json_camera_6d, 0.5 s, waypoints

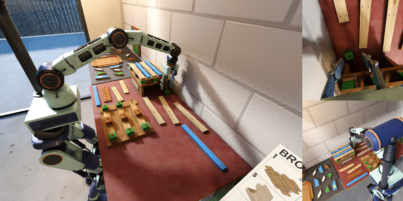R 114 -108 1081, -9 72 69, -86 29 -41, 68. Base. Camera 630, -1 -81 -59
{"arm": {"position": [0.114, -0.108, 1.081], "rotation": [0.495, 0.636, -0.592, -0.864, 0.286, -0.415], "gripper": 0.068}, "base": [0.000, 0.000, 0.000]}

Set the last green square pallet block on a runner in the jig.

{"arm": {"position": [0.114, -0.068, 1.119], "rotation": [0.492, 0.644, -0.586, -0.867, 0.298, -0.400], "gripper": 0.068}, "base": [0.000, 0.000, 0.000]}
